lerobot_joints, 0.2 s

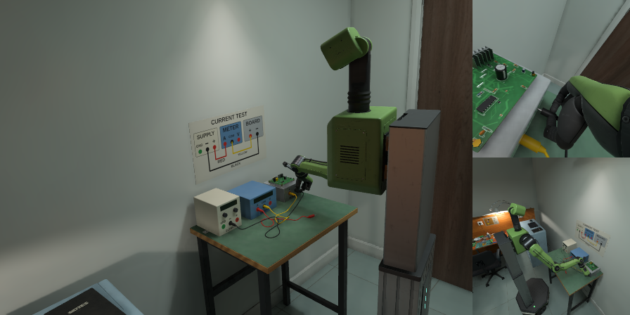R joints 22 33 64 -76 94, 519 -528 32, 24 7 -97, -16 -98 -11, 1, tips 17 35 106, 19 57 108, 6 45 63, -10 43 56. Torso joints 768. Base. Camera -293 1075 801, 58 -76 -29, -81 -58 -8
{"j1.pos": 21.7, "j2.pos": 33.0, "j3.pos": 63.9, "j4.pos": -76.5, "j5.pos": 94.2, "grip.pos": 1, "thumb_x.pos": 16.9, "thumb_y.pos": 35.2, "thumb_z.pos": 106.2, "index_x.pos": 18.7, "index_y.pos": 56.6, "index_z.pos": 107.8, "middle_x.pos": 6.2, "middle_y.pos": 45.3, "middle_z.pos": 62.8, "ring_x.pos": -10.1, "ring_y.pos": 43.2, "ring_z.pos": 56.1, "t1.pos": 767.6, "forward.pos": 0.0, "left.pos": 0.0, "turn_left.pos": 0.0}

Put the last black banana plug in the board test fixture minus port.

{"j1.pos": 23.4, "j2.pos": 32.7, "j3.pos": 61.6, "j4.pos": -75.4, "j5.pos": 93.4, "grip.pos": 0, "thumb_x.pos": 20.0, "thumb_y.pos": 55.9, "thumb_z.pos": 93.2, "index_x.pos": 23.7, "index_y.pos": 35.6, "index_z.pos": 92.8, "middle_x.pos": 6.2, "middle_y.pos": 45.4, "middle_z.pos": 62.9, "ring_x.pos": -10.1, "ring_y.pos": 43.3, "ring_z.pos": 56.1, "t1.pos": 767.6, "forward.pos": 0.0, "left.pos": 0.0, "turn_left.pos": 0.0}
